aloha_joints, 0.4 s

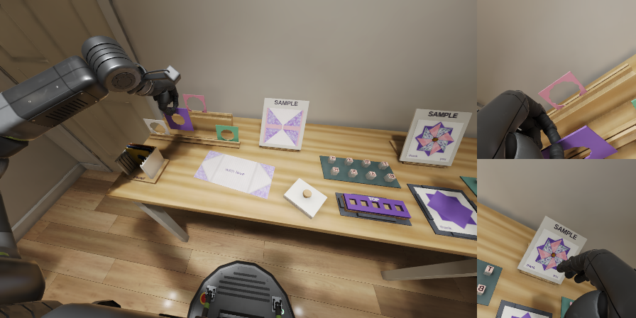R joints 119 89 -79 100 -101 89 -155, 423 -532 266, 0 0 -100, 95 -30 0, 96, tips 15 -12 123, 21 106 124, 4 106 125, -13 107 122, -28 104 102. L joints 99 60 -76 109 63 -77 52, 555 278 194, 11 0 -99, -99 -4 -11, 0, tips 17 -38 106, 19 -51 108, 6 -44 63, -10 -41 57, -22 -41 52. Torso joints 212. Base. Camera 134 9 493, 63 9 -77, 13 -99 -2
[1.735, 1.056, -1.333, 1.905, 1.091, -1.337, 0.902, 0.00, 0.017, -0.038, 0.106, 0.019, -0.051, 0.108, 0.006, -0.044, 0.063, -0.010, -0.041, 0.057, -0.022, -0.041, 0.052, 2.080, 1.561, -1.382, 1.746, -1.757, 1.555, -2.707, 1.00, 0.015, -0.012, 0.123, 0.021, 0.106, 0.124, 0.004, 0.106, 0.125, -0.013, 0.107, 0.122, -0.028, 0.104, 0.102, 0.212, 0.000, 0.000, 0.000]

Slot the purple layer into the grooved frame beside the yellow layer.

[1.697, 1.384, -1.273, 2.054, 1.223, -1.256, 0.727, 0.00, 0.019, -0.049, 0.100, 0.021, -0.041, 0.102, 0.006, -0.045, 0.062, -0.010, -0.044, 0.056, -0.021, -0.041, 0.051, 2.080, 1.561, -1.382, 1.747, -1.758, 1.555, -2.707, 1.00, 0.015, -0.012, 0.123, 0.021, 0.106, 0.124, 0.004, 0.106, 0.125, -0.013, 0.107, 0.122, -0.028, 0.104, 0.102, 0.212, 0.000, 0.000, 0.000]
